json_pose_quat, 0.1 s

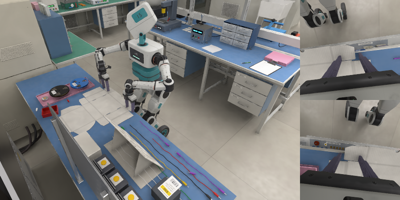R 434 -133 815, 0 6 -100, 0 100 6, 70. L 435 262 815, 0 -6 -100, 0 100 -6, 70. Base. Camera 1126 1333 1909, -51 -60 -62, -76 65 0
{"right": {"position": [0.434, -0.133, 0.815], "rotation": [0.002, -0.001, 1.000, 0.031], "gripper": 0.070}, "left": {"position": [0.435, 0.262, 0.815], "rotation": [0.001, -0.001, 0.999, -0.032], "gripper": 0.070}, "base": [0.000, 0.000, 0.000]}

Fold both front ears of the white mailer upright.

{"right": {"position": [0.434, -0.122, 0.813], "rotation": [0.000, -0.001, 1.000, 0.031]}, "left": {"position": [0.435, 0.251, 0.814], "rotation": [0.001, -0.001, 1.000, -0.031]}}
